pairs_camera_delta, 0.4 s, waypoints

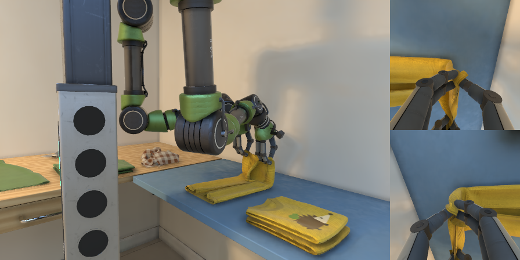R 280 114 966, 17 95 25, -80 28 -53, 0, tips 0 -8 145, 12 6 146, -12 6 146. L 211 95 1070, 18 95 25, 80 -29 52, 0, tips 0 10 144, 12 -3 146, -12 -5 146. Base. Camera 1133, 2 -99 -12

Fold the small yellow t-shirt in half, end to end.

R: position x=-30 y=-12 z=-23 rotation rx=+2.4 ry=+0.4 rz=-3.6 thumb thumb_x=+0 thumb_y=+26 thumb_z=-16 index index_x=+0 index_y=-19 index_z=-10 middle middle_x=+0 middle_y=-21 middle_z=-11 | L: position x=-33 y=-12 z=-24 rotation rx=+2.9 ry=+0.5 rz=-3.5 thumb thumb_x=+0 thumb_y=-24 thumb_z=-13 index index_x=+0 index_y=+18 index_z=-10 middle middle_x=+0 middle_y=+19 middle_z=-10 | base forward=+0 left=+0 turn_left=+0.0
